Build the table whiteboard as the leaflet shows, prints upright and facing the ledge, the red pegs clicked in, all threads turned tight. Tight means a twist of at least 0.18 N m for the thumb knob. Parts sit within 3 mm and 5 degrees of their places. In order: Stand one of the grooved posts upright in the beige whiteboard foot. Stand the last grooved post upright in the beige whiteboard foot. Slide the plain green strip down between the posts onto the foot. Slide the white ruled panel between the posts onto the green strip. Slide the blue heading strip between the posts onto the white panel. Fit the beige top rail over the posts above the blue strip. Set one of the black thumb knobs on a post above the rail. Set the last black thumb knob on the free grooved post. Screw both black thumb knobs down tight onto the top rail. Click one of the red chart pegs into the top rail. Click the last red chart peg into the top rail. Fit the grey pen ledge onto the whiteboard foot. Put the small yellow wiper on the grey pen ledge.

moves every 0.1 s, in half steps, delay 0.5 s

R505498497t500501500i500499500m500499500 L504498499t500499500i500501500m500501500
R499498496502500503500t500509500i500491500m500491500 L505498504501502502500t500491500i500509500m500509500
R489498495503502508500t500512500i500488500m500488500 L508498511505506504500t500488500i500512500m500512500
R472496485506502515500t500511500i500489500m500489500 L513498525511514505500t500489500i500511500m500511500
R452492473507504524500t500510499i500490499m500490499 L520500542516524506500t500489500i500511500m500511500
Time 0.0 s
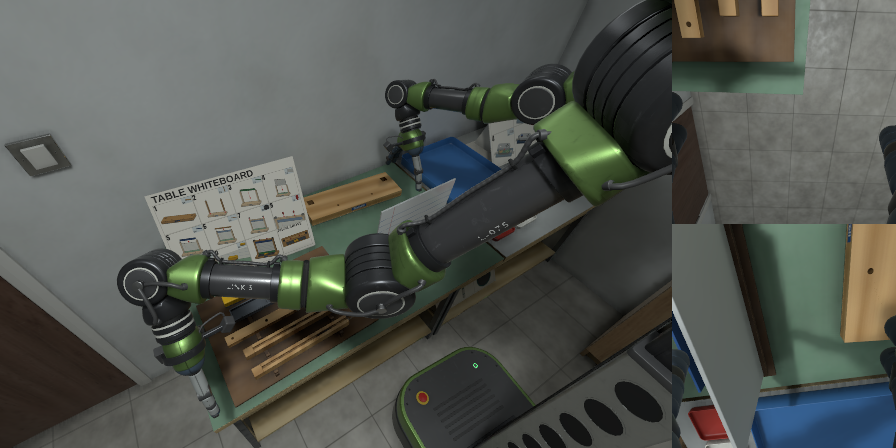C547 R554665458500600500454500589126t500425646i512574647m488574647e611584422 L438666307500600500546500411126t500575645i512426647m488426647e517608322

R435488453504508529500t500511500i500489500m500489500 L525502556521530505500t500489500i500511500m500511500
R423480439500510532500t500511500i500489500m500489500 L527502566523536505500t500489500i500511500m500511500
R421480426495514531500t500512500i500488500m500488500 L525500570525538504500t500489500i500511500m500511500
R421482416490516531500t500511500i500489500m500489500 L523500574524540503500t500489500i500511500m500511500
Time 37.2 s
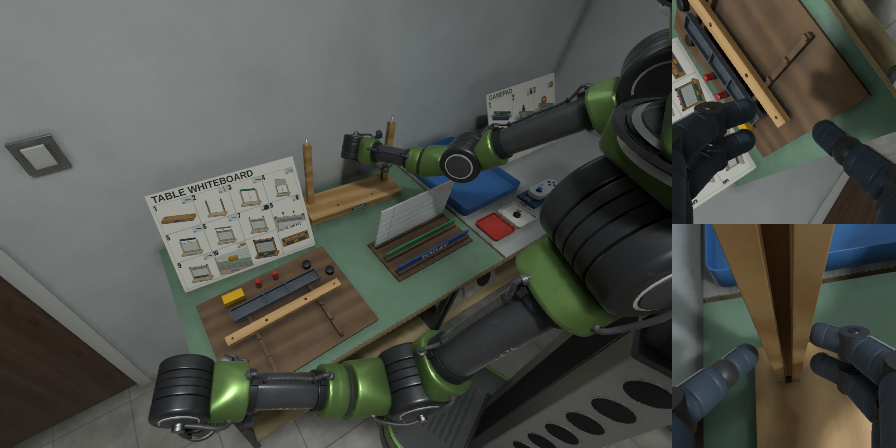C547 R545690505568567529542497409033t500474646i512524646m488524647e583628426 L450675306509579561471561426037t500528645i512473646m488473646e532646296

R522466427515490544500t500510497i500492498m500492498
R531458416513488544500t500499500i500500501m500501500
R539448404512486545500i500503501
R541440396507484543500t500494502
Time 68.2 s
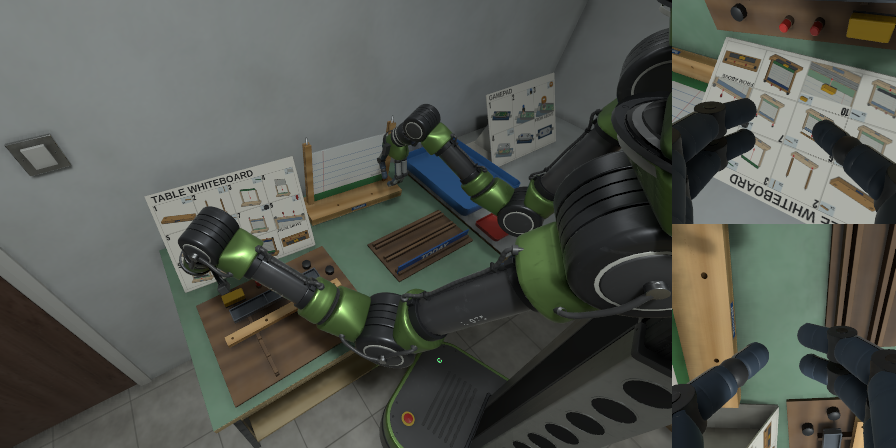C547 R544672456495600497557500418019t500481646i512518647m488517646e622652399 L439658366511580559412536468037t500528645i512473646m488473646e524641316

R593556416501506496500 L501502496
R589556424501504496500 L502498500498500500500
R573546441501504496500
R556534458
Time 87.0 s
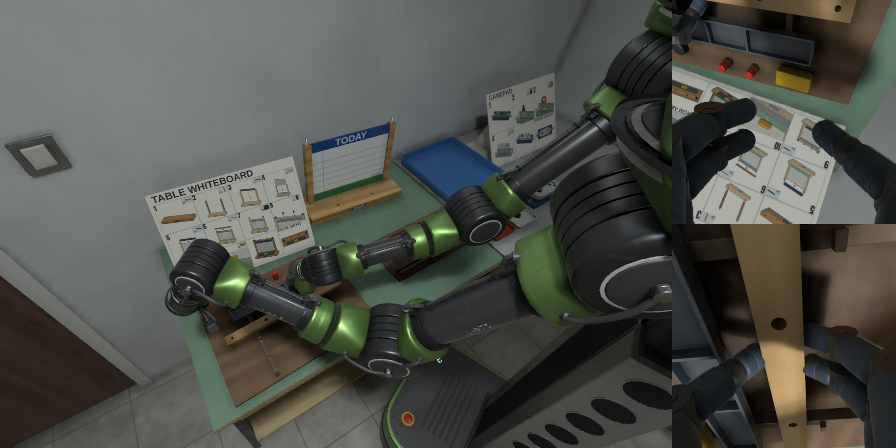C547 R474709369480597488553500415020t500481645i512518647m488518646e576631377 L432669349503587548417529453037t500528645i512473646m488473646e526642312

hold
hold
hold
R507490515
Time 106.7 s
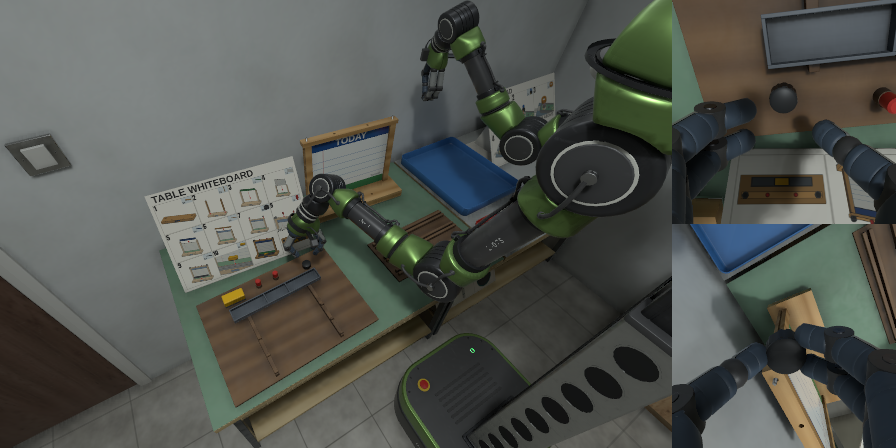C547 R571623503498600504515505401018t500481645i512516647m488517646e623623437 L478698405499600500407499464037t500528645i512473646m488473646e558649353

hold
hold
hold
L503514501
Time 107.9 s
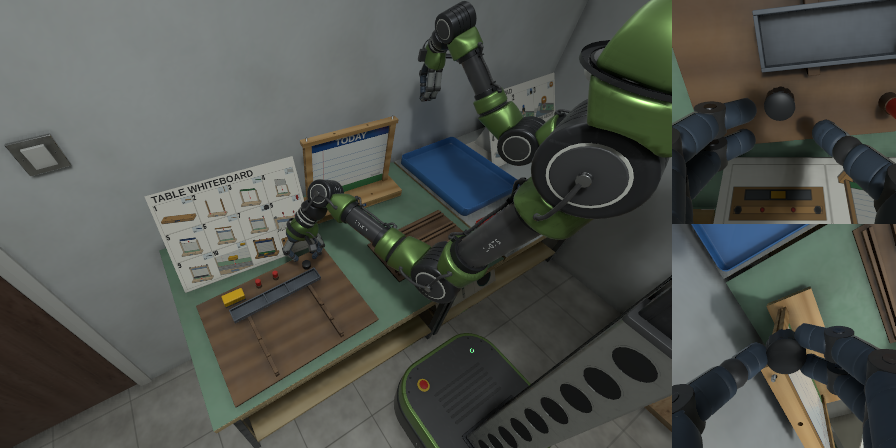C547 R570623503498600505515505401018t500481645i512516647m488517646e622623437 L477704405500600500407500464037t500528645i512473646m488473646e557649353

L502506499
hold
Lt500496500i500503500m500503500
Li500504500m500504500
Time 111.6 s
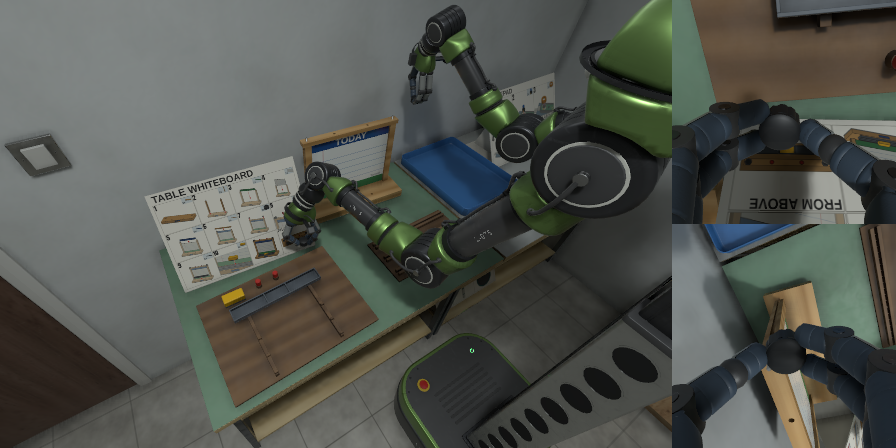C547 R562627504499600503529503404018t500481645i512516647m488517646e620620438 L475694416500600499408500461019t500518645i512482646m488481646e551645361

R491520501 L495384576500490500500
R499512498 L495380573500490500500
R503506498 L496380570500488500500
L500382573500484500500
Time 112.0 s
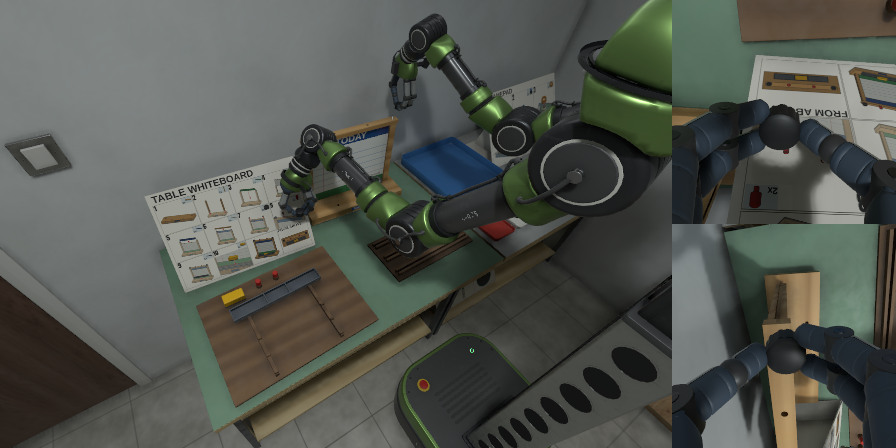C547 R550633506500600500548500412018t500481645i512516647m488517646e617616439 L472678432499600498410499457019t500518645i512482646m488481646e544636375

R503498498500500500500 L506390576502478499500
L519408582502472499500
L532428588504470500500
L540456581503474501500
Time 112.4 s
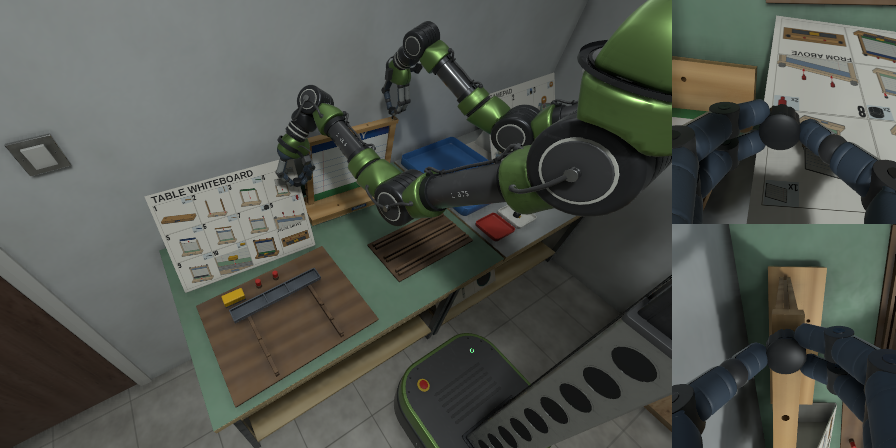C547 R547637506500600500554500416018t500481645i512516647m488517646e617616439 L471659445500600498412499453019t500518645i512482646m488481646e538624387

L538478566503482501500
L529498541
L517508520502494499500
hold
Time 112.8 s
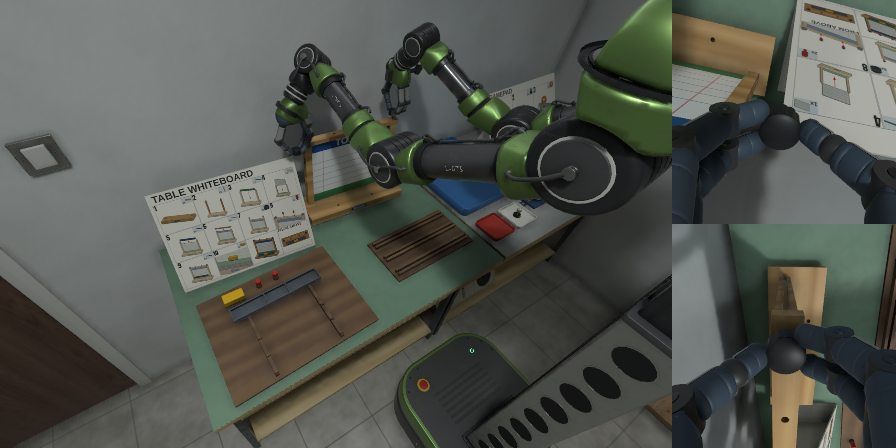C547 R547638506500600500554500416018t500481645i512516647m488517646e617616439 L471641458500600499418500443019t500518645i512482646m488481646e533607399

L503504498
L502500496
hold
hold
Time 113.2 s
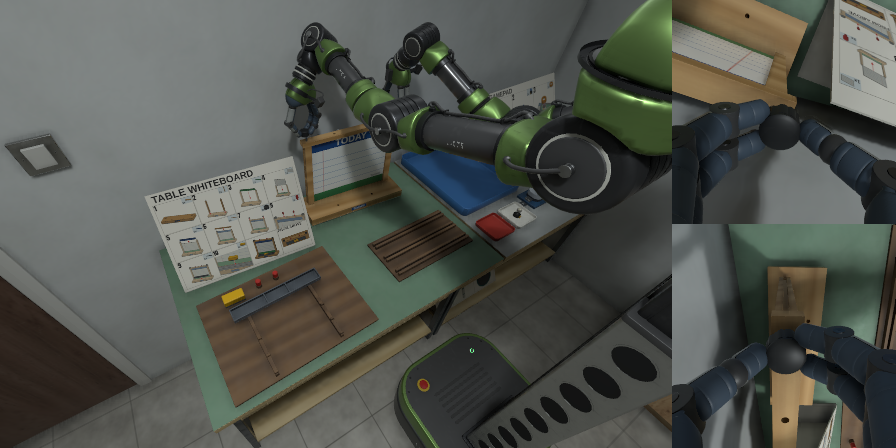C547 R547638506500600500554500416018t500481645i512516647m488517646e617616439 L477636470500600500425500433019t500518645i512482646m488481646e534593408

hold
hold
hold
L504496495
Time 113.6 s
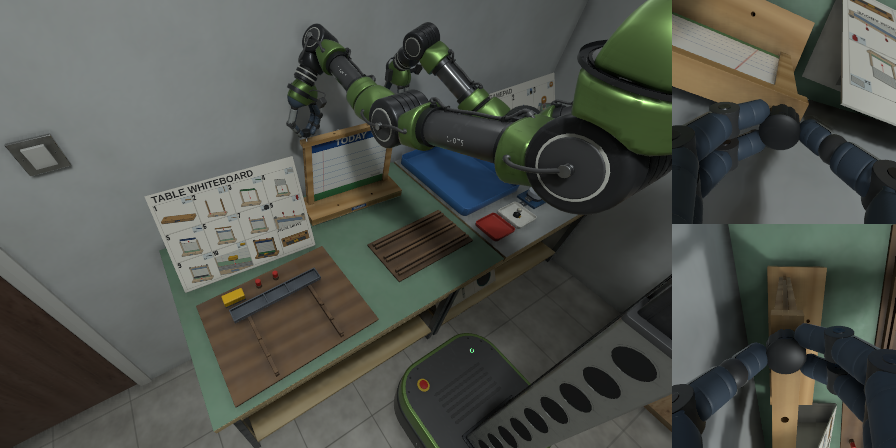C547 R547638506500600500554500416018t500481645i512516647m488517646e617616439 L477637471501600500427501432019t500518645i512482646m488481646e534592409

hold
hold
L504498495t500494498
hold
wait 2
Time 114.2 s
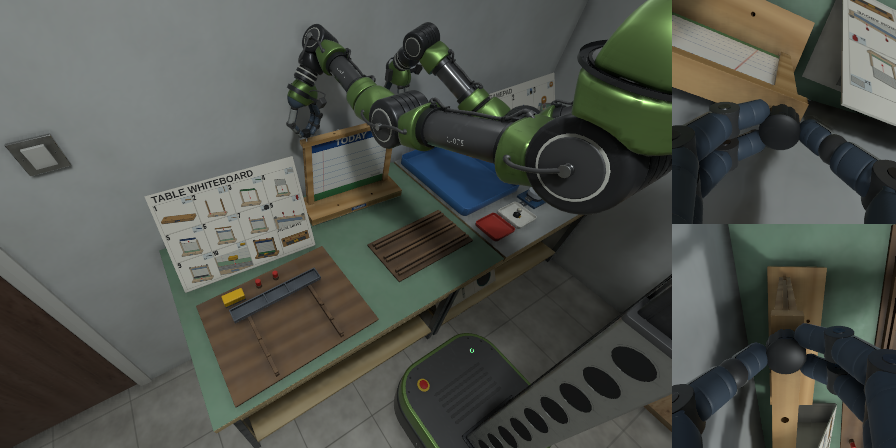C547 R547638506500600500554500416018t500481645i512516647m488517646e617616439 L477637471501600500426501432019t500518645i512482646m488481646e534592409

hold
R503500498 L502500496
R503504498 L502502496
R503506498 L502506496
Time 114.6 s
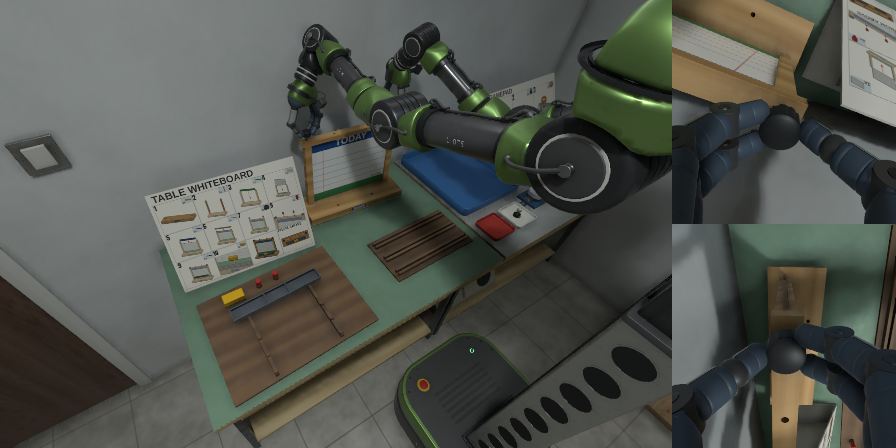C547 R547638506500600500554500416018t500481645i512516647m488517646e617616439 L477638471501600500426501432019t500518645i512482646m488481646e534592409

R503510498 L505508497
R503512498 L505512497
R502514499 L505512497
R502512499 L502510496
L502506496
R503502498
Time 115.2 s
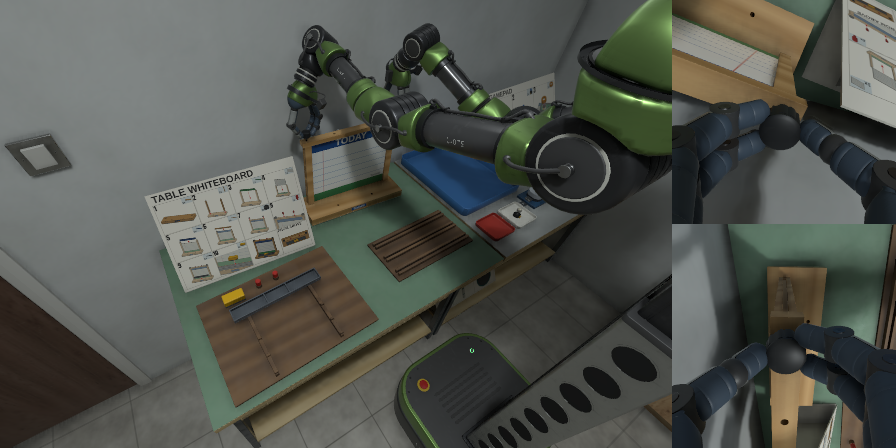C547 R547638506500600500554500416018t500481645i512516647m488517646e617616439 L477638471501600500426501432019t500518645i512482646m488481646e534593408

hold
hold
Lm500508497
hold
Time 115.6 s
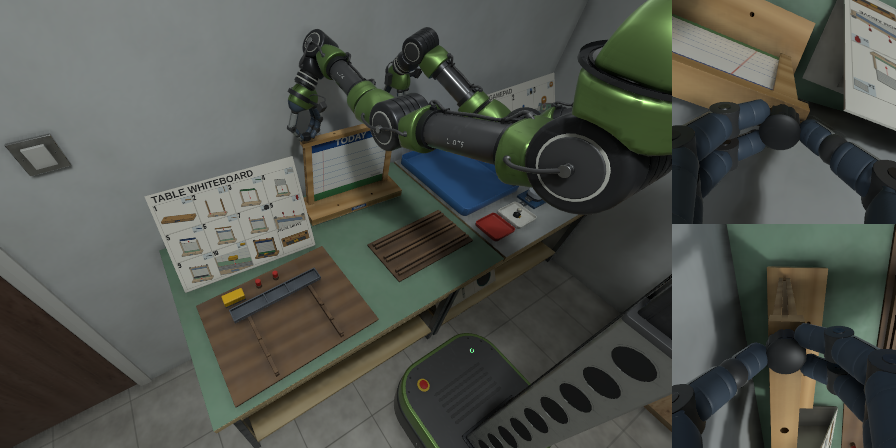C547 R547641506500600500554500416018t500481645i512516646m488517646e617617438 L477641471501600500426501432019t500518645i512482646m488481646e534593408

R502500499 L503496498499502503500
R500500500500504500500 L505496497499506503500t500493498i500506498
R500498500500506500500 L505496497499508503500
R502498499500508500500 L505496497501510502500
R503500498500526500500 L503496498500526500500t500491498i500507498
R503500498500558500500 L502496499500558500500t500491497
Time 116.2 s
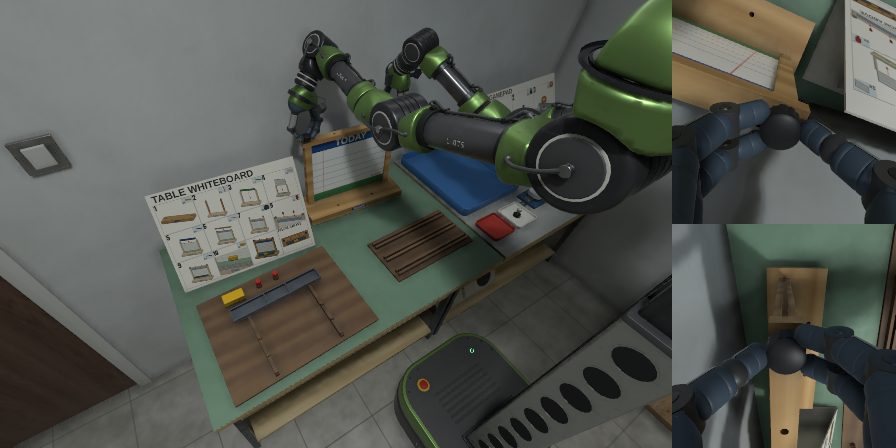C547 R547641506500600500554500416018t500481645i512516646m488517646e617617438 L477641471501600500426501432019t500518645i512482646m488482646e534593408

R503500498500588500500 L502496499500588500500
R503498498502606499500 L502496499500604500500m500508498
R503498498502610499500 L502496499501610502500
R504498500502612499500 L502496499499610503500
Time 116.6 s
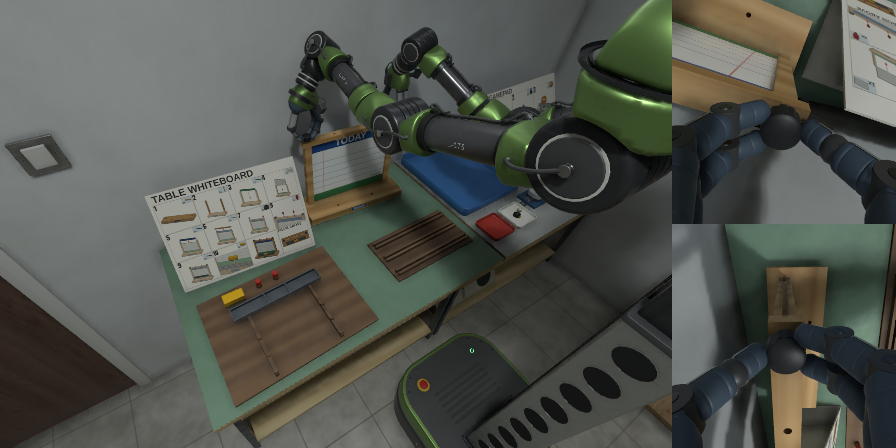C547 R547641506500600499551499414018t500481645i512516646m488517646e617617438 L477641471500600500423500436019t500518645i512483646m488482646e535595408

R504500500502612499500 L502496499499610503500
R504498500502610499500 L502496499501610502500
R506498499503594498500t500506498i500495498m500494498 L503496501500594500500t500495499i500504499m500504499
R506498499503568498500t500500501i500500501m500499500 L502496499501568502500t500499500i500501500m500501500
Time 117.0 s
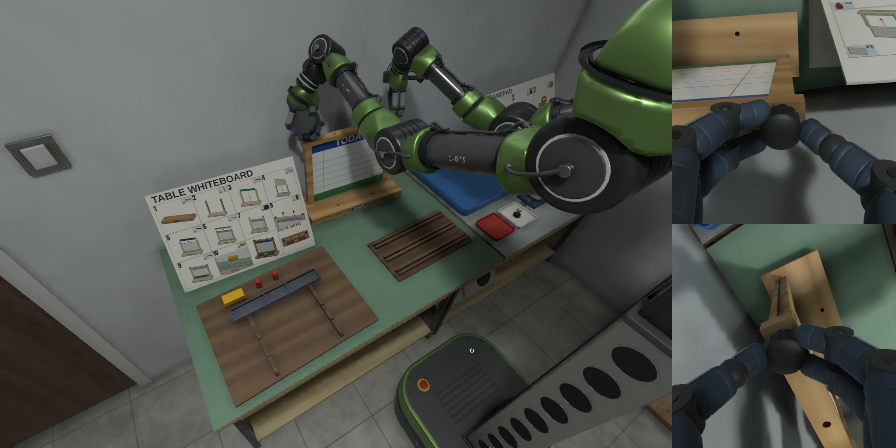C547 R547641506500600499505499400018t500481645i512515646m488517646e613613438 L477641471501600500402501478019t500518645i512483646m488482646e537605404

R506498499497520502500t500498500i500502500m500502500 L502496499498520497500t500502500i500499500m500499500
R505498501489466509500t500498500i500503500m500503500 L501498497494466487500t500503500i500497500m500497500
R505500501484424512500t500497500i500504500m500504500 L501496497492422484500t500503500i500496500m500496500
R504498502488400507500t500497500i500503500 L502496496494398487500t500502500
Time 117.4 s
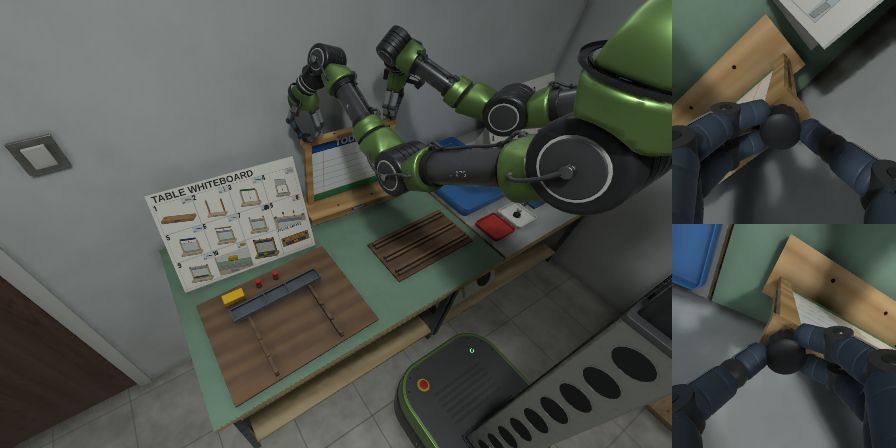C547 R547641506500600499445499417018t500481645i512515646m488517646e607603440 L477641472500600500408500540019t500518645i512483646m488482646e538615397

R501498502495392503500 L505496497499388494500t500502500m500499500
R500496500499390503500t500500499i500503500 L504498495500386500500t500502500
R500496500501390502500t500501500m500501500 L503498493501384502500
R501496497501388502500t500500501 L501496495499386503500i500499500m500499500
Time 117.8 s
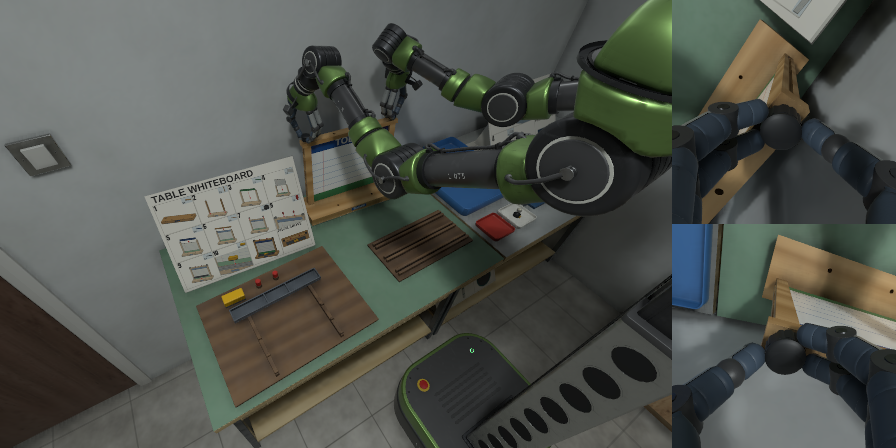C547 R547641506498600496438496421023t500479645i512518647m488520646e605597442 L477641472504600498412504547023t500521646i512481646m488479647e537615396

R502498499501400502500t500499501 L502496496500398500500
R502500499501420502500t500499500i500501500 L502496496498420501500
R501498502501450502500t500506500i500494500m500495500 L504498495500448500500t500494500i500505500m500505500
R502498499500478500500 L504498495500476500500
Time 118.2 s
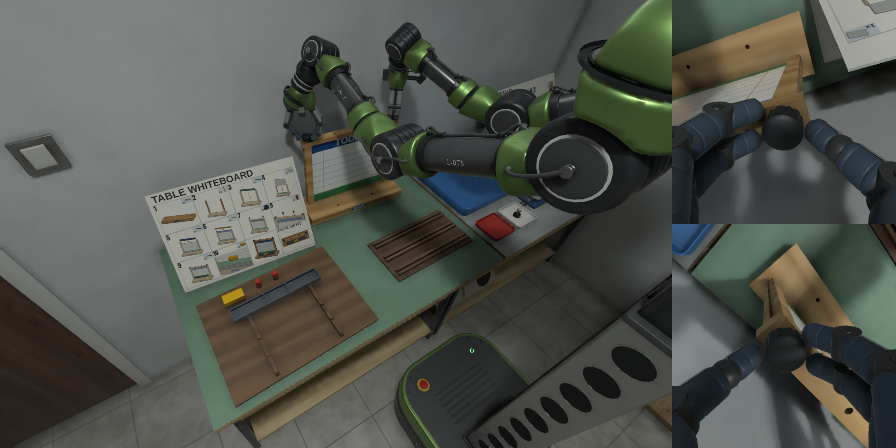C547 R547641506500600491495491401028t500477645i512521647m488522647e610607441 L477641471509600501401509486028t500523646i512478647m488477647e535607401

R502498496500498500500m500495500 L502498496500496500500i500505500m500505500
R502498496500506500500t500503500m500495500 L502496496500506500500t500499500i500505500m500506500
R503498498500528500500t500500499i500499500m500495500 L502496499500528500500t500496499i500502499m500503499
R506500499500560500500t500506498i500495498m500497499 L502498499500560500500t500491497i500506498m500506498
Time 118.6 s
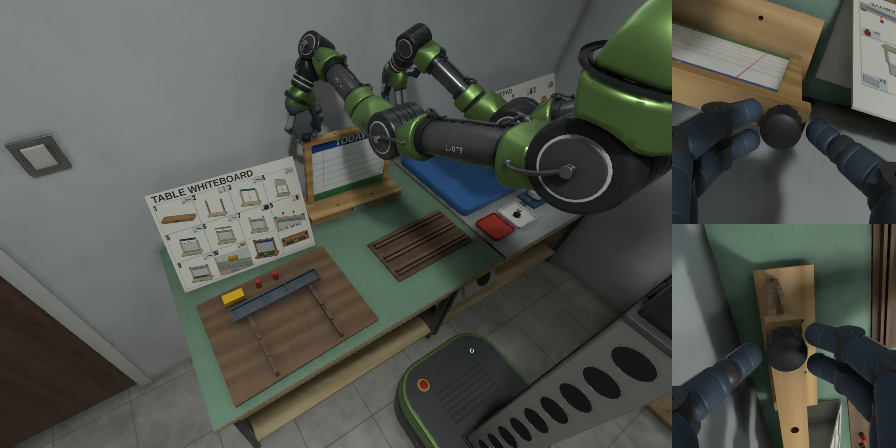C547 R547641506504600492547491412029t500476646i512522647m488523647e614612441 L477641471506600506424509436029t500524646i512477647m488477647e533597406

R506500499500590500500t500511496i500491497m500494497 L503498501500590500500t500486494i500509496m500508496
R506498499500608500500 L503498501500608500500t500490496i500507498m500506498
R506498499502614499500t500511496m500494497 L503496501501614502500m500506498
R506496499502614499500i500491497 L503496501501614502500i500507498
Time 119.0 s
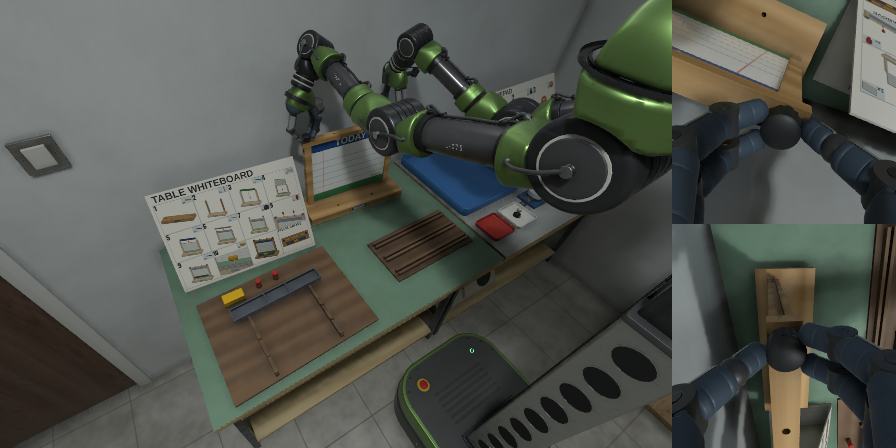C547 R547641506505600492550491414020t500481646i512518647m488518647e615612441 L477641471506600506426509433021t500520646i512482647m488481647e533595406

R505496497502614499500t500510497m500493498 L503496501501614502500
R506496499502612499500 L503496501501612502500
R506496499502596499500t500505499i500495499m500497499 L503496501501596502500t500496499i500504499m500503499
R506496499502570499500t500500499i500500501m500500499 L504496500501570502500t500500501i500500501m500500501
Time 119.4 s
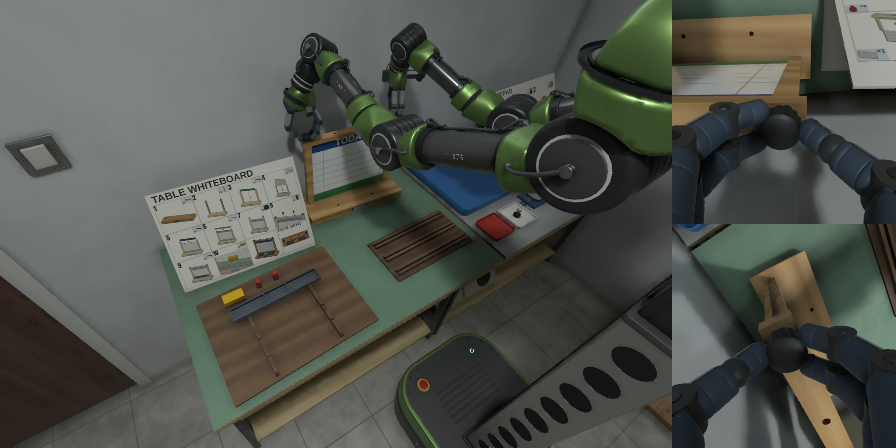C547 R547641506500600490503490401018t500482645i512518647m488517646e612610441 L477641471509600502403509476019t500518645i512482647m488482646e535603404

R505498497500522500500t500499500i500502500m500502500 L503496498501522502500t500501500i500498500m500498500
R503498498500466500500t500497500i500503500m500503500 L502496496500466500500t500502500i500497500m500497500
R503498501498422501500t500497500i500504499m500504500 L502498496500422500500t500504499i500496499m500496499
R503498501500398500500t500497500 L502498496500398500500
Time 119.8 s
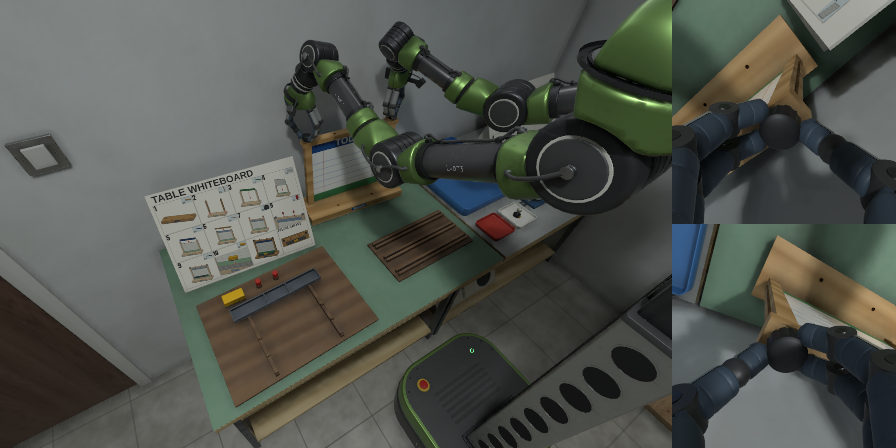C547 R547641506495600492442491419018t500482645i512518647m488517646e608601442 L477641472508600496409509539019t500518645i512481647m488482647e535610399

R503498501501388502500m500502500 L502498496500388500500i500498500
R502498499501386502500t500498500i500502500 L502496496501386502500
R500498500501386502500i500501500m500501500 L503498493499384503500t500501500
R499498498501386502500 L503496493499386503500
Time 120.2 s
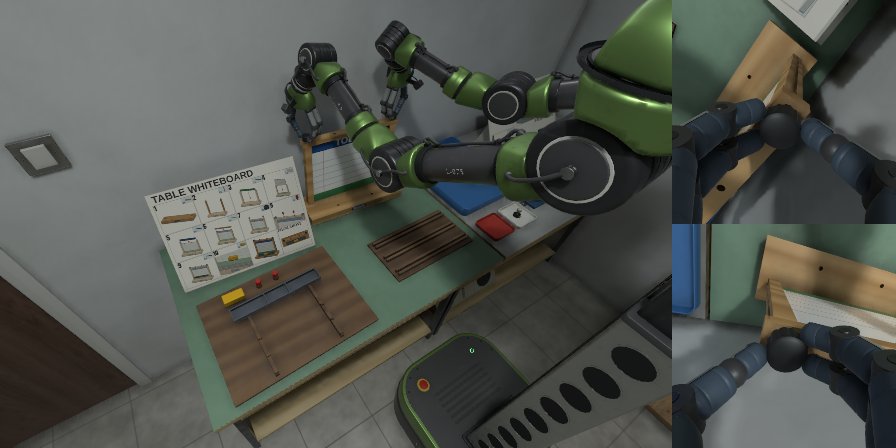C547 R547641506495600493436491424023t500480646i512520647m488520646e606597443 L477641472507600496412508547024t500520646i512479647m488479647e535612397

R499498498501398502500t500499500 L503496493498398501500
R502498499501418502500 L504496495500420500500
R502496499501446502500 L504498495500446500500
R503498498 L502498496
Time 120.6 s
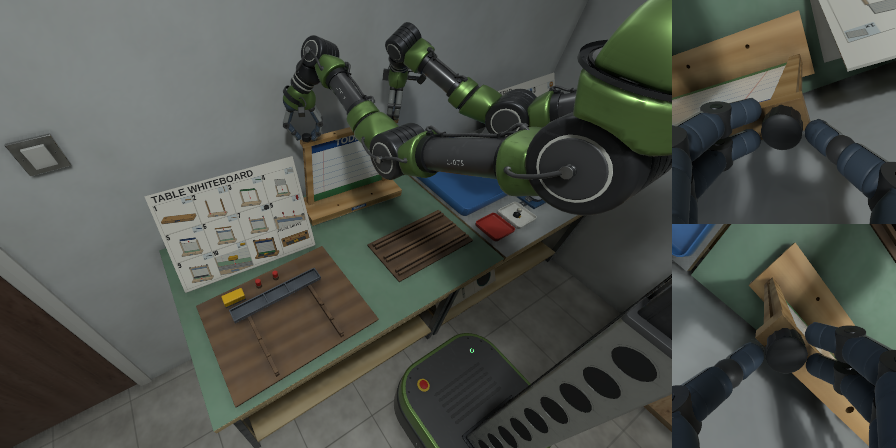C547 R547641506500600491493491401028t500477646i512523647m488522646e610607441 L477641471509600502401509486029t500523645i512476647m488477646e535607401

hold
R503500498500498500500
hold
hold
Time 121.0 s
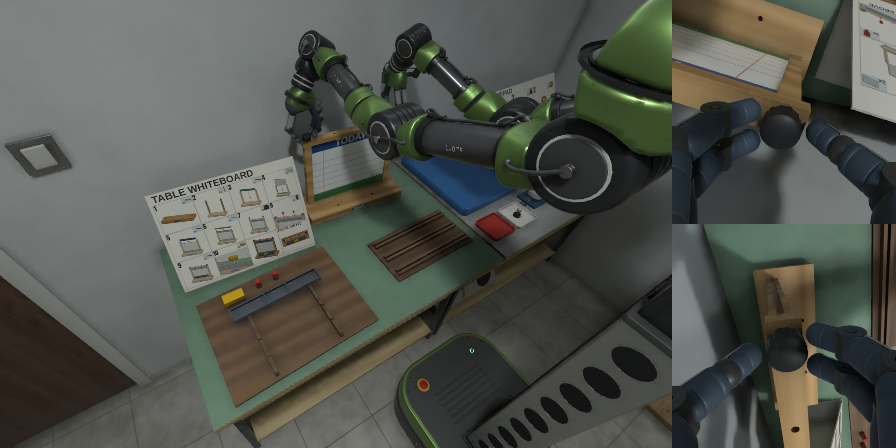C547 R547641506504600492547491412030t500476646i512523647m488523646e614612441 L477641471506600506424509436030t500524645i512476647m488477646e533597406

R502498499500504500500t500504500i500496500m500496500 L503498498500502500500t500497500i500505499m500504500
R502498499500506500500t500505500i500495500m500490500 L504498500500506500500t500491500m500510500
R502498499500508500500t500505500i500495500m500496500 L504498500500508500500i500505500
R503498498500514500500t500505500i500495500m500495500 L504498500500514500500t500496500i500504500m500505500
R506498499500544500500t500501500i500498500m500501500 L503498498500542500500t500502500i500504500m500499499
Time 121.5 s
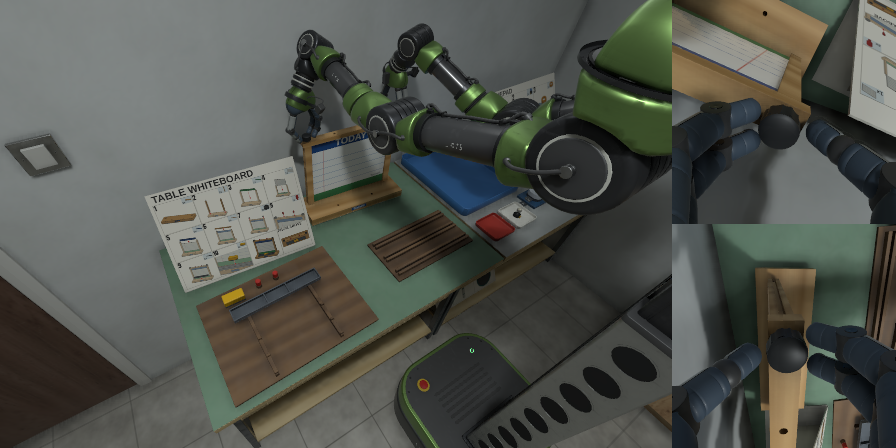C547 R547641506505600493554491416030t500476646i512523647m488523646e615612441 L477641471506600506429509430030t500524645i512476647m488477646e533594407

R506500499500576500500t500505498i500496498m500495498 L502498499500576500500t500497499i500501500m500504499
R506500499500600500500t500510496i500493497m500491497 L502498499500602500500t500491497i500504499m500507498
R504498500502610499500 L503498501500612500500t500486495i500507497m500511497
R504496500502614499500t500508497 L503498501501614502500t500486494i500509496m500511496
